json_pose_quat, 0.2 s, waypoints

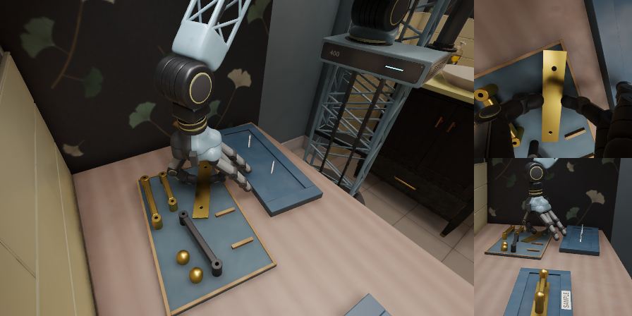R 793 -22 24, -13 -2 -99, -74 66 9, 28, tips 0 -28 159, 30 117 164, 0 24 161, -30 112 166. Base. Camera 1058 355 461, -56 -55 -61, -73 68 5
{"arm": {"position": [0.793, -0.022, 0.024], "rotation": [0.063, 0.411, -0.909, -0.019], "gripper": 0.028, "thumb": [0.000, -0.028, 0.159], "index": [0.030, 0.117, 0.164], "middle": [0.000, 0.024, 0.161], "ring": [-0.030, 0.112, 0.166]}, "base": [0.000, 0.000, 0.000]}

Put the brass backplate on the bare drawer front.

{"arm": {"position": [0.793, -0.022, 0.026], "rotation": [0.064, 0.411, -0.909, -0.019], "gripper": 0.013, "thumb": [0.000, -0.018, 0.154], "index": [0.030, 0.113, 0.167], "middle": [0.000, 0.009, 0.154], "ring": [-0.030, 0.111, 0.168]}}
